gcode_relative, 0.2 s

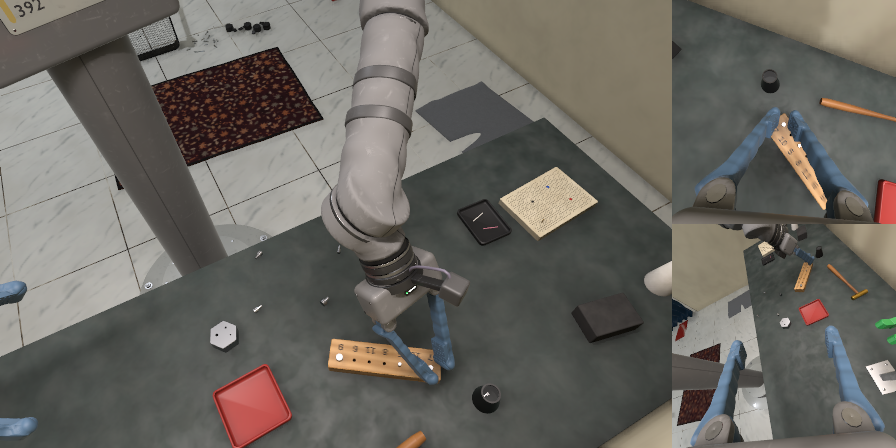R 515 -259 218, 14 77 -62, 92 -34 -21, 124. L 759 116 40, 58 0 -81, -1 -100 -1, 14. Camera 848 -91 667, -46 33 -82, 63 78 -4

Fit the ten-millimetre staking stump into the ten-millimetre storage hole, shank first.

T2 G91 G1 X-9.9 Y-10.1 Z6.7 A0.0 B0.0 C0.0 S17.0
